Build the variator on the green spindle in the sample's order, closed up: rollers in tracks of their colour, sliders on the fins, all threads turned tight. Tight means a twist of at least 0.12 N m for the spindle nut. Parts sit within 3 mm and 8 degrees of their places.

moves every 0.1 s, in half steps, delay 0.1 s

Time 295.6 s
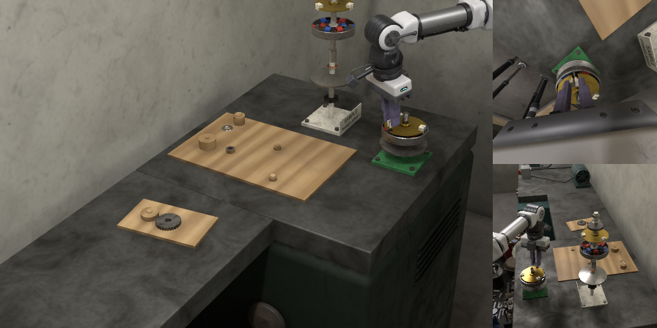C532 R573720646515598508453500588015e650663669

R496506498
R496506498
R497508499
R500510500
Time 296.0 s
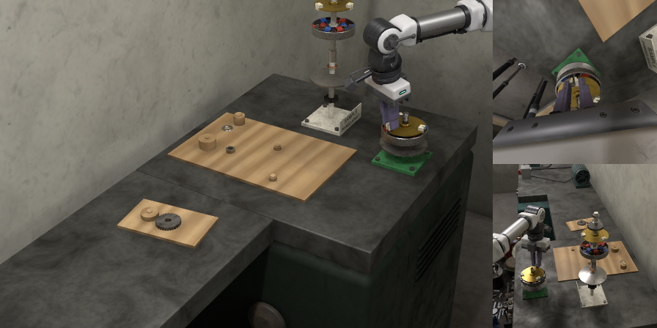C532 R572722646515598508453500588015e649663669

R500514500498500501500
hold
R498502501500500500500
hold
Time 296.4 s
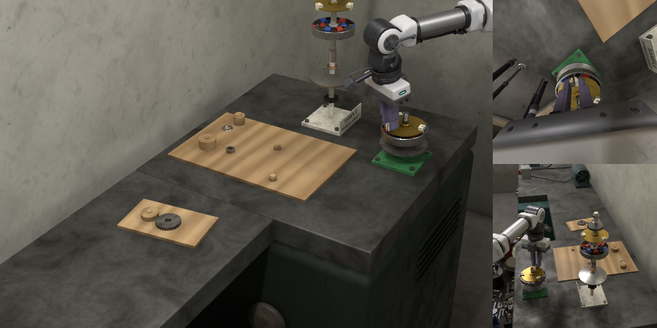C532 R572722646515599508453500588015e649664669

R500502500
hold
hold
hold
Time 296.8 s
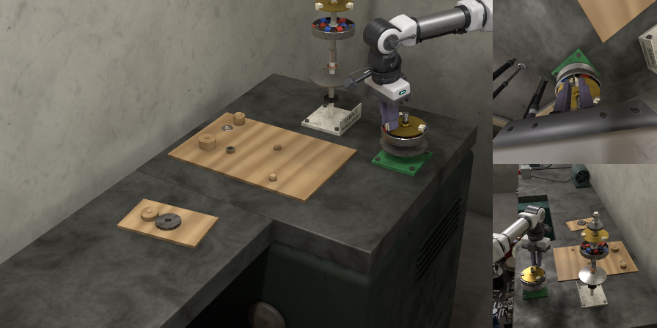C532 R572722646515598508453500588015e649663669

R503492501
R505482501497502499500
R510482506
R514490508
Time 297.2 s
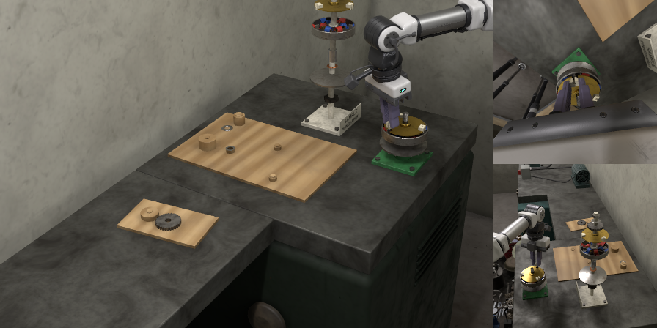C532 R573721646515599508453500588015e650663669

R510496506
hold
hold
hold
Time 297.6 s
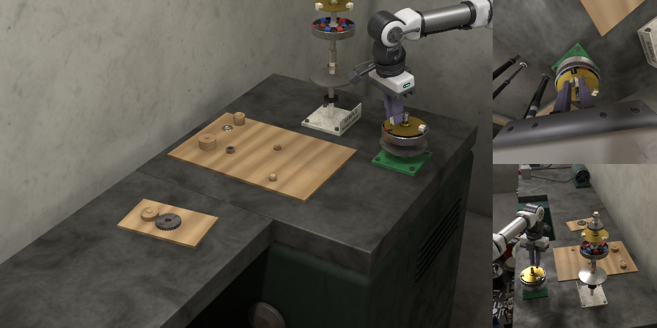C532 R575719647515599507454501589015e653662668

R497504499502500499500
R492506498502502499500
R490508499
R493508500503502501500
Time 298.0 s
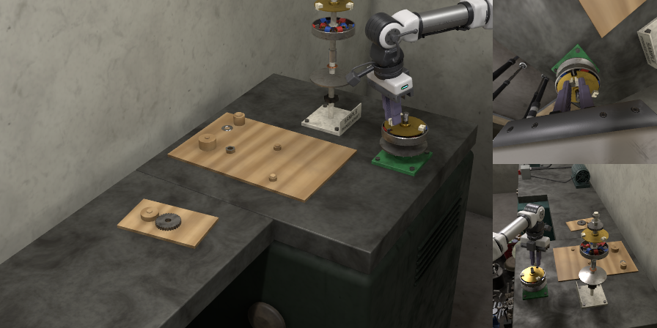C532 R574720647516598508454500589015e651662668

R496510498
R499510498500502500500
R497508499
R495506499
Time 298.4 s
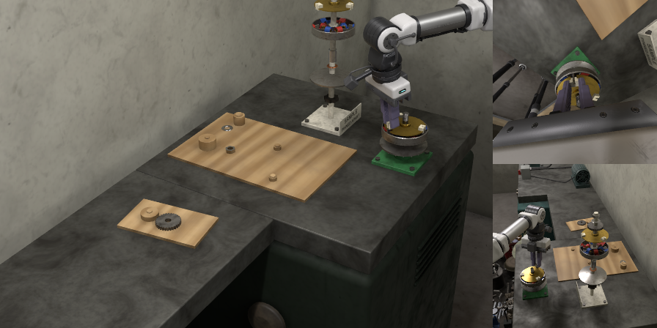C532 R573722647516598508456500590015e650663669

R496506498
R497508499
R500510500
R500510500
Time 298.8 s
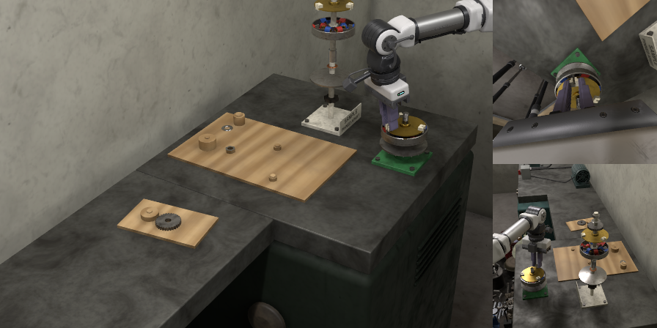C532 R572723646516598508456500590015e649663669

hold
hold
hold
hold
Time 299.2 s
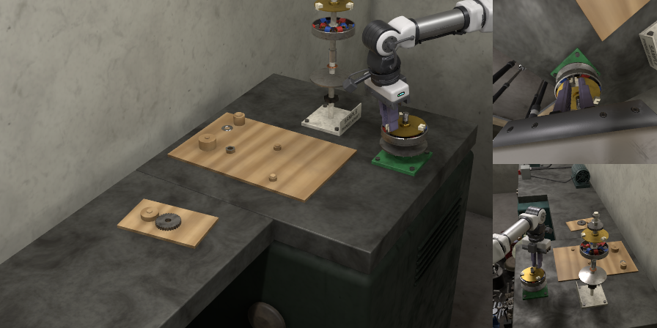C532 R573723646516598509456499590015e649663669

R499504498
R499498498
R499496498
R499494498
R499498498
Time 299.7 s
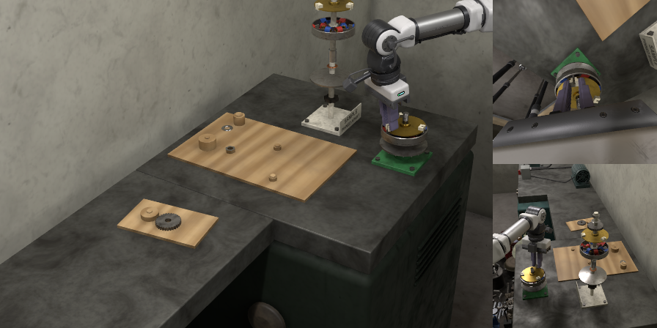C532 R573723646516598508456500590015e649663669

R499506498
R499510498
R498508501
R498504501
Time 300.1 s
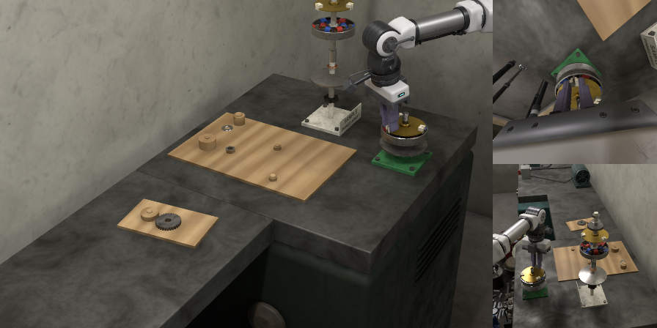C532 R573724646516598508456500590015e649663669

hold
R499502498
hold
R499500498500500500510
R498500501500500500508
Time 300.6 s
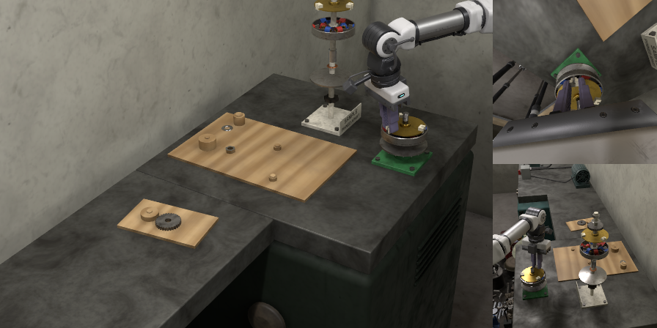C532 R573724646516598508456500590015e649664669

hold
hold
hold
hold
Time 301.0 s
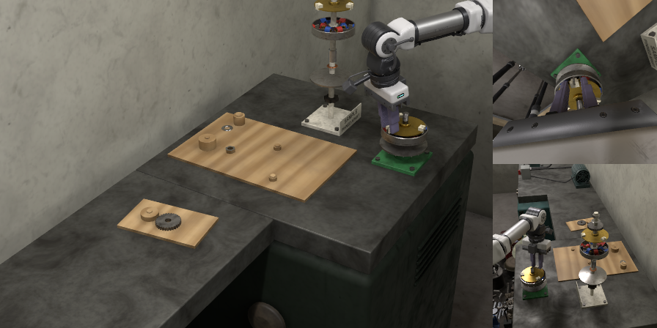C532 R572724646516598508456500590023e649664669

R499496498
R495476496
R483460491499502503540
R449474477500506507540
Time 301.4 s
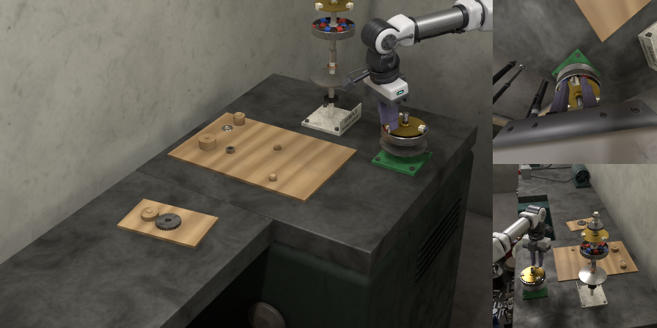C532 R571721646516598508456500590023e649663669

R416500464500508512540
R399516455501510513540
R397518452499512514530
R397518452499512514500
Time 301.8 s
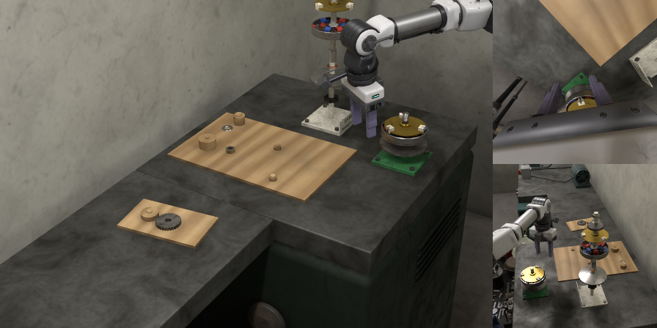C532 R553721638508599508462496592061e635662668

R396518454499512514500
R396520454499512514500
R395520453497512515500
R395520453497510515500
